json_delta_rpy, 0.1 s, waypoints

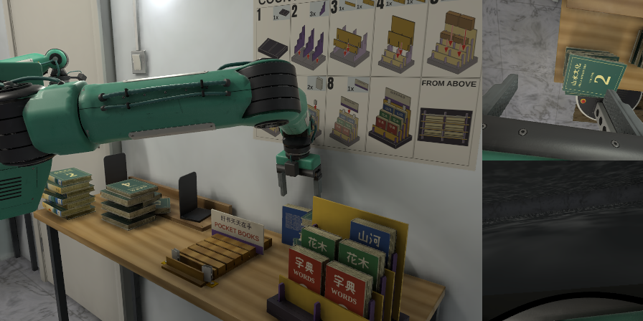R 715 -351 932, 20 3 -98, 12 -99 -1, 94. L 442 491 1096, 1 0 -100, 0 -100 0, 110. Base. Camera -147 -945 1283, 70 67 -24, 69 -73 -1

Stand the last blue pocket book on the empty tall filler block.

{"right": {"position": {"x": -7.1, "y": 3.5, "z": -12.4}, "rotation": {"roll": 0.2, "pitch": 0.1, "yaw": -0.2}}, "left": {"position": {"x": 0.2, "y": -0.2, "z": -0.1}, "rotation": {"roll": 0.0, "pitch": 0.5, "yaw": 0.0}}, "base": {"forward": 0.2, "left": -0.1, "turn_left": 0.0}}
